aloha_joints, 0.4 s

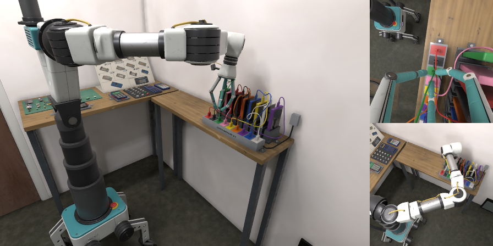R joints 95 55 -97 93 100 -90 62, 576 -347 961, -14 7 -99, 90 -41 -15, 22, tips 0 -17 200, 16 8 200, -16 9 200. Torso joints 385. Base. Camera -151 -924 1358, 58 66 -47, 75 -66 0
[1.661, 0.966, -1.700, 1.627, 1.737, -1.562, 1.077, 0.13, 0.000, -0.017, 0.200, 0.016, 0.008, 0.200, -0.016, 0.009, 0.200, 0.385, 0.000, 0.000, 0.000]

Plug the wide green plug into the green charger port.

[1.795, 0.944, -1.680, 1.675, 1.831, -1.671, 1.162, 0.12, 0.000, -0.017, 0.200, 0.015, 0.008, 0.200, -0.014, 0.009, 0.199, 0.382, 0.000, 0.000, 0.000]
